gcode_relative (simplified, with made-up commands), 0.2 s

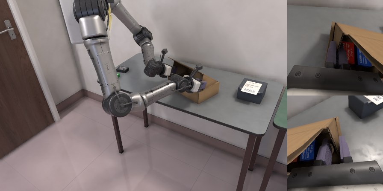R 519 -146 111, 80 46 -39, 49 -87 -4, 20. L 409 43 109, 78 49 -39, 54 -84 4, 2. Camera 197 -1150 753, 1 83 -56, 99 -7 -9

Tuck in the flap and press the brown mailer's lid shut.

T1 G91 G1 X-21.5 Y-12.1 Z11.1 A0.0 B0.5 C0.0 S60.3
T2 G91 G1 X0.0 Y0.0 Z0.0 A0.0 B0.0 C0.0 S2.3
